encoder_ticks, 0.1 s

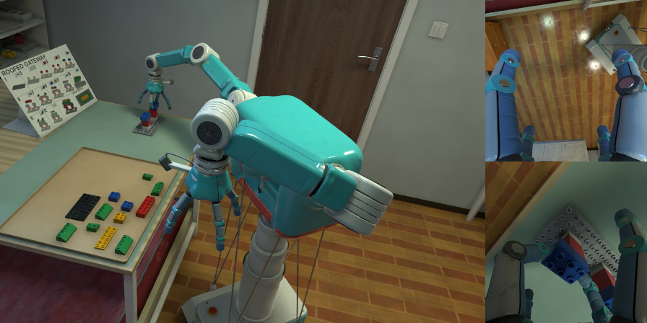R joints 28 106 -77 51 139 -65 -110, 201 -825 844, 0 0 -100, 60 80 0, 41, tips 0 -27 122, 75 0 122, 0 27 121, -76 0 122. L joints 122 72 -86 84 -60 108 -49, 451 314 1180, 0 0 -100, 1 -100 0, 126, tips 0 73 123, 73 0 123, 0 -73 123, -73 0 123. Torso joints 377. Base. Camera 709 817 1702, -45 -70 -55, -88 46 14
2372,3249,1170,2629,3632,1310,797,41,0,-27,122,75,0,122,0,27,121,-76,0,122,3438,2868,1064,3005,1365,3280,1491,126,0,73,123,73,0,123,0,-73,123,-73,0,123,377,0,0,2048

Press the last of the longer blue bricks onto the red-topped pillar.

2366,3232,1169,2615,3636,1316,792,26,0,-5,111,76,0,121,0,-6,103,-77,0,121,3439,2865,1064,3004,1365,3280,1492,126,0,73,123,73,0,123,0,-73,123,-73,0,123,377,0,0,2048
